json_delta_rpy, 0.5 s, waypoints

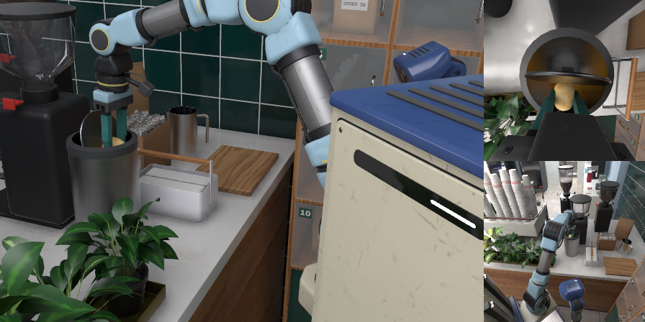R 447 -631 1156, 3 -4 -100, -81 -58 0, 31. Camera 687 459 1604, -41 -82 -40, -90 44 3

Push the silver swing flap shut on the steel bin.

{"arm": {"position": {"x": 4.6, "y": -7.2, "z": -7.9}, "grip": 0.68}}
